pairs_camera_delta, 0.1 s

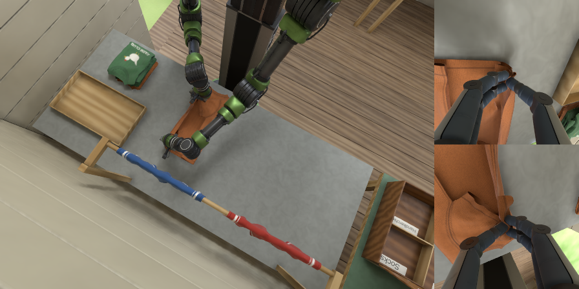R -105 -251 1157, -31 5 95, -77 -60 -22, 0, tips 0 -6 145, 12 6 146, -12 5 145. L -250 -4 1134, -34 6 94, -81 -52 -26, 0, tips 0 7 146, 12 -5 147, -12 -5 147. Base. Camera 1157, 5 -24 -97

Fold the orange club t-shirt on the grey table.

R: position x=+25 y=+17 z=+7 rotation rx=+2.4 ry=-1.9 rz=+7.3 thumb thumb_x=+0 thumb_y=+24 thumb_z=-14 index index_x=+0 index_y=-20 index_z=-11 middle middle_x=+0 middle_y=-16 middle_z=-9 | L: position x=+7 y=+5 z=+3 rotation rx=+3.0 ry=-5.3 rz=+1.5 thumb thumb_x=+0 thumb_y=-27 thumb_z=-16 index index_x=+0 index_y=+20 index_z=-11 middle middle_x=+0 middle_y=+20 middle_z=-11 | base forward=+0 left=+0 turn_left=+0.0
